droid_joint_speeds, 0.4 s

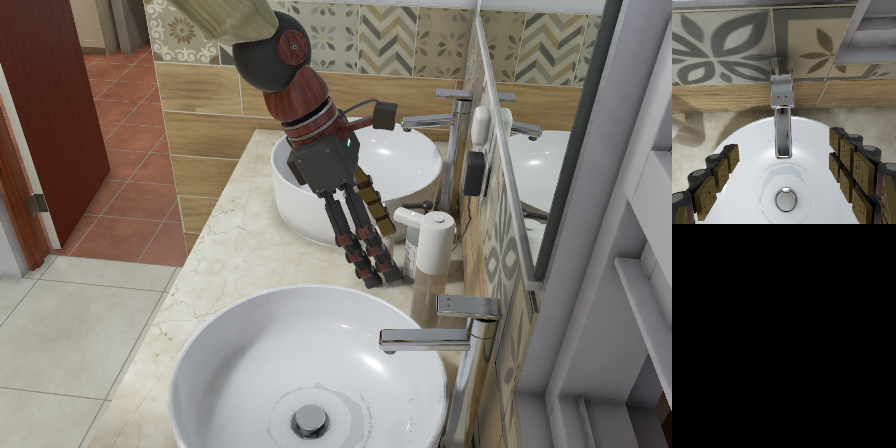R joints -22 28 20 90 -34 19 -128, 727 230 1163, 47 0 -88, 1 -100 1, 90. Torso joints 441. Camera 742 -370 1628, -10 81 -58, 99 13 1

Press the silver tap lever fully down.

done
